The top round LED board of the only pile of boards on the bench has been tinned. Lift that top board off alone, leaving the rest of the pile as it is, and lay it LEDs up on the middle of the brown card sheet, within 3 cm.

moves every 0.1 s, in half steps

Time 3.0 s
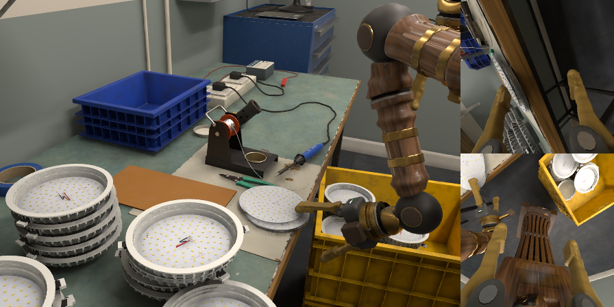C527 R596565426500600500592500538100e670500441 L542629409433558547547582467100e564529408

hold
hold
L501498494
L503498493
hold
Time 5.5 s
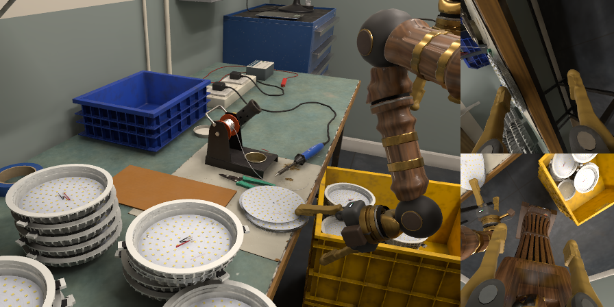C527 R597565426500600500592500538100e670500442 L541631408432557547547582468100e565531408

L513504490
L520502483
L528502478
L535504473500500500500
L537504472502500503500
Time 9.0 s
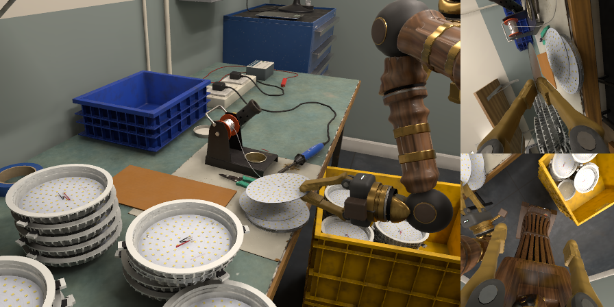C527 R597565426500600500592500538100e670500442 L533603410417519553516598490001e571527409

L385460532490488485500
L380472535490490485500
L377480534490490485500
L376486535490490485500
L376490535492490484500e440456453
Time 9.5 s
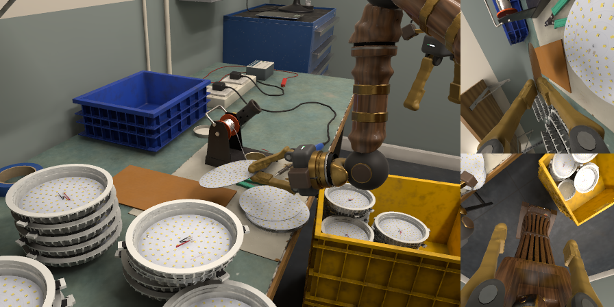C527 R597565426500600500592500538100e670500442 L508599418416532545528595485001e560507400

L376494535492490484500e440472457
L374498536492490484500
L374504536493490485500
L377512534493490485500
L390520531494492487500
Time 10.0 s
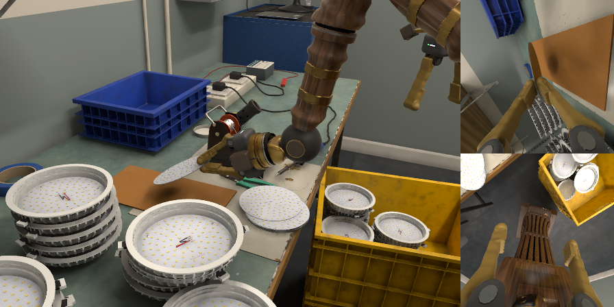C527 R597565426500600500592500538100e670500442 L483600426418543537539590482001e548502392

L405526526495494489500
L429530518
L451530512498496497500
L473528505
L485520502
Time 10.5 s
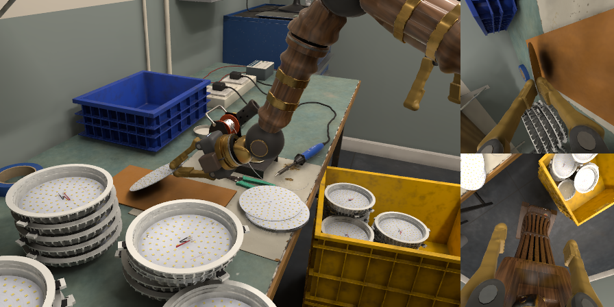C527 R597565426500600500592500538100e670500442 L470606430419547534544588481001e543509391

L494512499
L498504497
hold
L501500494500500500500
hold
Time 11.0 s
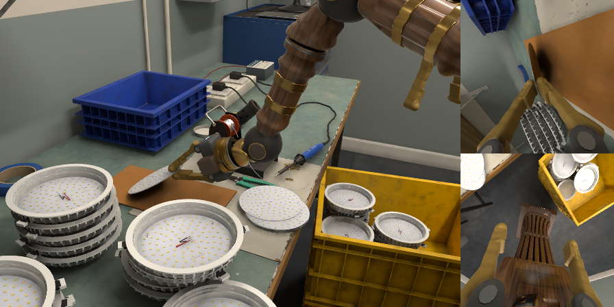C527 R597565426500600500592500538100e670500442 L470607430419547534544588482001e542511392

hold
L503498493500500500538
L506496494
L509496492e500518507
L513496490
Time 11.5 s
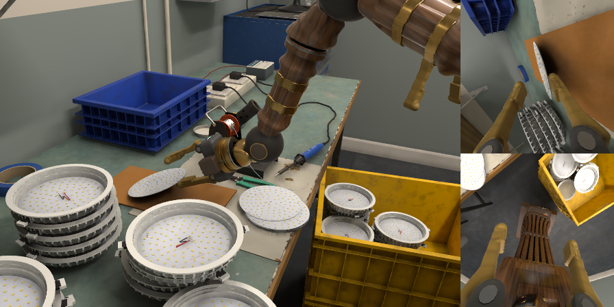C527 R597565426500600500592500538100e670500442 L471607430419547534544588481044e542511391

L514500489
L514500489
L514502492
L513504490
L513506490
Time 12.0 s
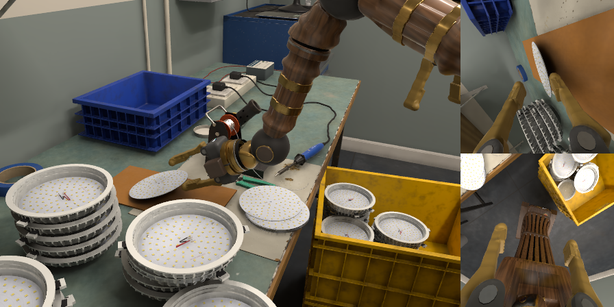C527 R597565426500600500592500538100e670500442 L473608429419548534544588482044e542510391

L513506490
L514504492
L513504490
L513504490
L513502490
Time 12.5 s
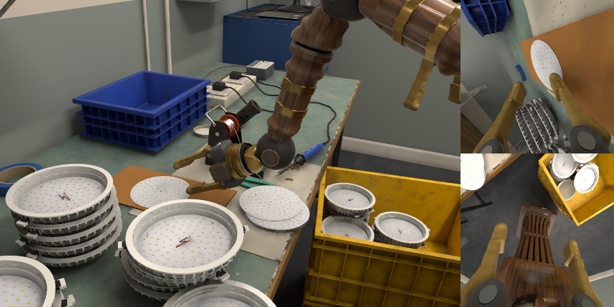C527 R597565426500600500592500538100e670500442 L476609428419548534544588481044e543511392

L515498490
L519490488500500500508
L525476484
L530458484500500500534
L532438483
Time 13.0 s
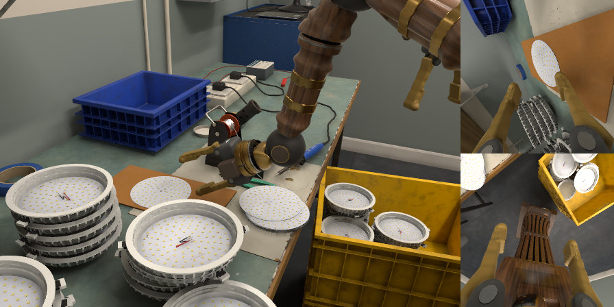C527 R597565426500600500592500538100e670500442 L480605426419548534544588481071e545507392

L532426483500500500538
L525430484
L518442487e523468495
L509464492e514488500
Le507504507
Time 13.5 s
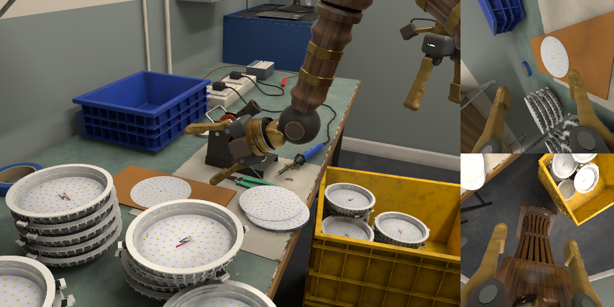C527 R597565426500600500592500538100e670500442 L485594424419548534544588481100e550495388

hold
hold
L501498494
hold
hold
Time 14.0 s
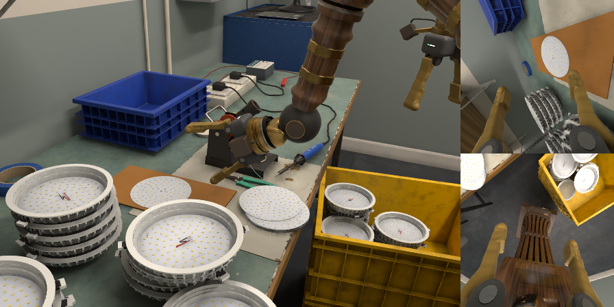C527 R597565426500600500592500538100e670500442 L485594424419548534544588481100e550495387

hold
hold
hold
hold
hold
